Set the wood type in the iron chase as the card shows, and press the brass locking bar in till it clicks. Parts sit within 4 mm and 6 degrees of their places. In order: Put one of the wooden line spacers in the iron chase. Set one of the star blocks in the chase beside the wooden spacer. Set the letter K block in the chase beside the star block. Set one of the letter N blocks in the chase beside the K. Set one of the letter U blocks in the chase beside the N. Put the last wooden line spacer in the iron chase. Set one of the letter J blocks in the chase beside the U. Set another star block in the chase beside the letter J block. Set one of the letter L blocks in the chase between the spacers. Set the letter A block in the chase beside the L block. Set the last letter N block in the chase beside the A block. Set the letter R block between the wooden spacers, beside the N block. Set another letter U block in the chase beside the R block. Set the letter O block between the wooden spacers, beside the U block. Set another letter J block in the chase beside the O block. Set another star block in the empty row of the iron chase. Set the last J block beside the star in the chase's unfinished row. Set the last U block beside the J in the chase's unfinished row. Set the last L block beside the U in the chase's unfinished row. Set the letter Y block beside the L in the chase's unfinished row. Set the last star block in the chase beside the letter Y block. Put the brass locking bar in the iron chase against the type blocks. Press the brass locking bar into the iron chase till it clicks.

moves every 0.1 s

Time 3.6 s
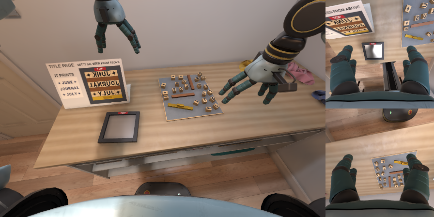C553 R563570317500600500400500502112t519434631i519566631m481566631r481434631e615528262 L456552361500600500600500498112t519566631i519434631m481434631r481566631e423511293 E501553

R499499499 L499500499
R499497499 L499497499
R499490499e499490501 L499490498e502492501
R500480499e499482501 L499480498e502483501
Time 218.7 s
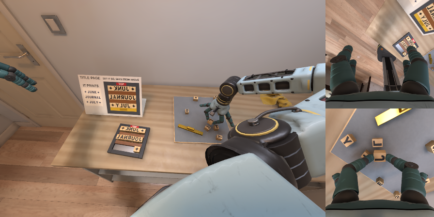C550 R565630344500600500430500571022t519481631i519519631m481594614r481406614e602530295 L386553310500600500581500559112t519566631i519434631m481434631r481566631e401512236 E464550

R437500478499465501500
R437500478499465501500
R437500478500465501500
R437500478500465501500
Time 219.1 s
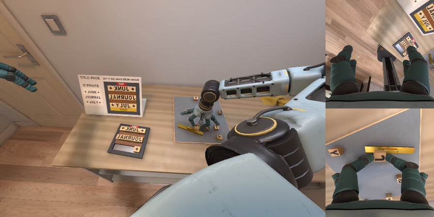C550 R540631336500600500405500530022t519481631i519519631m481594614r481406614e599538304 L386553310500600500581501559112t519566631i519434631m481434631r481566631e401512236 E464550

R437500478500465501500
R437500478500465500500
R437500478500465500500
R437500478500465501500
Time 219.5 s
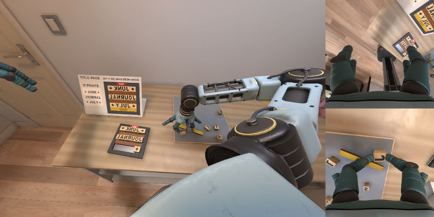C550 R519631329501600500401501488022t519481631i519519631m481594613r481406614e591555317 L387553310500600500581501559112t519566631i519434631m481434631r481566631e401512235 E464550

R437500478500465501500e451551531
R437500477500464501500e444546528
R437500478501464501500e438540524
R437500478501465501500e435534519
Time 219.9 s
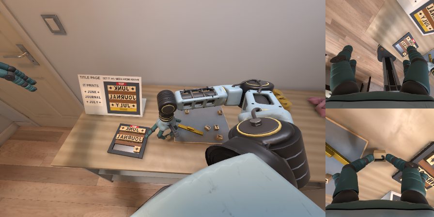C550 R497631322500600499415500448022t519481631i519519631m481594613r481406614e573572327 L387553310500600500581501559112t519566631i519434631m481434631r481566631e401511235 E464550

R437500478501465501500
R437500477500465501500
R437500477500465500500
R438500478500465501500
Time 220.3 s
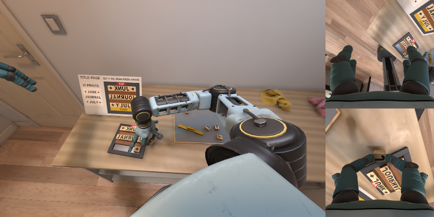C550 R475632314501600499444500417022t519481631i519519631m481594613r481406614e549580331 L387553310500600500581500559112t519566631i519434631m481434631r481566631e401511235 E464550

R443500480501468501500
R450500482500472501500
R461500486500478501500
R472500490500484501500
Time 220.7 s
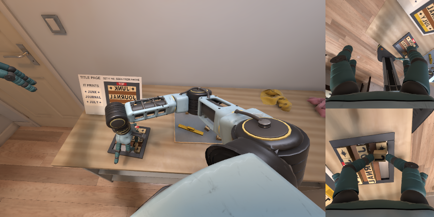C550 R457632308501600500476500403022t519481631i519519631m481594613r481406614e530582329 L387553310500600500581500559112t519566631i519434631m481434631r481566631e402511235 E464550

R485500494500491501500
hold
R499499499500499501500
hold
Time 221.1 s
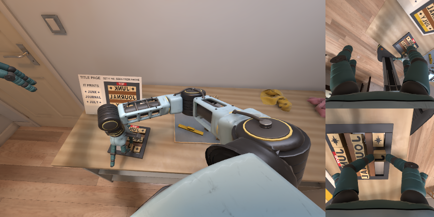C550 R453632307501600500484500401022t519481631i519519631m481594613r481406614e526582329 L387553310500600500581500559112t519566631i519434631m481434631r481566631e401511235 E464550

R501500500500500501500
hold
R501500499
hold
hold
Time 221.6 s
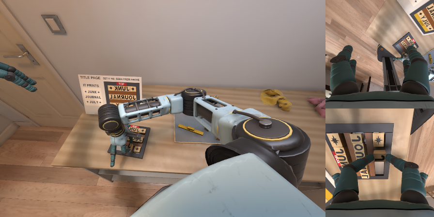C550 R453632307500600500484500401022t519481631i519519631m481594613r481406614e526582329 L387553310500600500581500559112t519566631i519434631m481434631r481566631e401511235 E464550

hold
hold
R501500500
R502500500
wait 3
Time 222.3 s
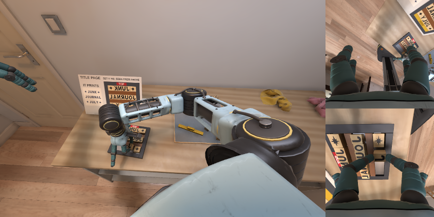C550 R453632307500600500484500401022t519481631i519519631m481594613r481406614e527582329 L387553310500600500581500559112t519566631i519434631m481434631r481566631e401511235 E464550

R501504500500499500500
R502510500
R502514500
R502515500
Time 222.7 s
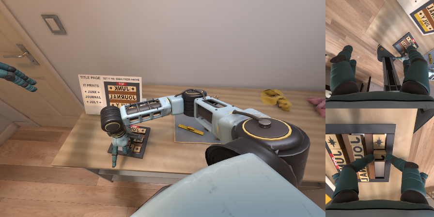C550 R454635307500600500485500401022t519481631i519519631m481594613r481406614e527583328 L387553310500600500581500559112t519566631i519434631m481434631r481566631e401511235 E464550

R501514499
R501511499
R502507499
R504504499
